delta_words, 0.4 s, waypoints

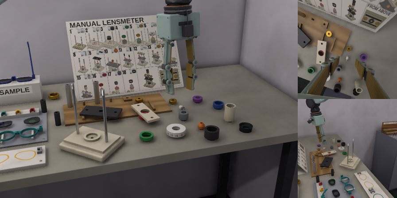R 102 458 1096, 5 99 -12, 86 2 50, 70. Base. Camera 547, 0 42 91, 100 1 0

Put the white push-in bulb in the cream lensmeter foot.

R down 14 tipaway 1 cw 3 tipright 1 B500500500
